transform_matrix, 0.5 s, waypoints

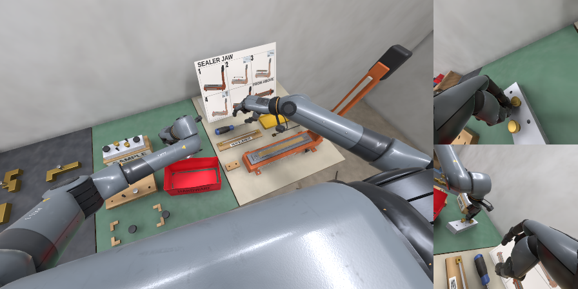R 509 -243 177, 27 28 -92, 63 67 39, 24, tips 16 19 123, 26 73 125, 6 44 75, -13 40 67. L 545 63 52, -6 6 -100, -71 -70 -1, 0, tips 15 -43 122, 24 -51 124, 6 -52 124, -14 -42 57. Base. Camera 113 -19 717, 48 -14 -87, -28 -96 0
right matrix: -0.724 0.632 0.275 0.509 0.689 0.667 0.284 -0.243 -0.003 0.395 -0.919 0.177; gripper: 0.024; thumb: 0.016 0.019 0.123; index: 0.026 0.073 0.125; middle: 0.006 0.044 0.075; ring: -0.013 0.040 0.067
left matrix: 0.699 -0.713 -0.056 0.545 -0.710 -0.701 0.064 0.063 -0.085 -0.005 -0.996 0.052; gripper: 0.000; thumb: 0.015 -0.043 0.122; index: 0.024 -0.051 0.124; middle: 0.006 -0.052 0.124; ring: -0.014 -0.042 0.057
base: 0.000 0.000 0.000

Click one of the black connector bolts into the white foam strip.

right matrix: -0.724 0.632 0.274 0.509 0.689 0.666 0.284 -0.243 -0.003 0.395 -0.919 0.177; gripper: 0.023; thumb: 0.016 0.019 0.124; index: 0.026 0.074 0.125
left matrix: 0.698 -0.713 -0.060 0.544 -0.711 -0.701 0.064 0.061 -0.087 -0.002 -0.996 0.065; gripper: 0.022; thumb: 0.017 -0.028 0.123; index: 0.025 -0.067 0.124; middle: 0.006 -0.068 0.124; ring: -0.013 -0.040 0.066
